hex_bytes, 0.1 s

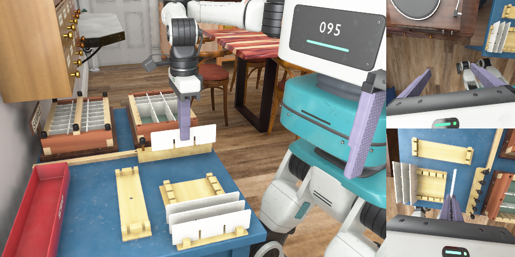R -23 388 700, 0 100 -1, -28 1 96, 3. L 246 233 269, 0 100 0, -49 0 87, 128. Base. Camera 1263, 0 47 88, 100 0 0

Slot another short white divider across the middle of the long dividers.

7FF93C7F7800800800FFA800800800800800800000800800800
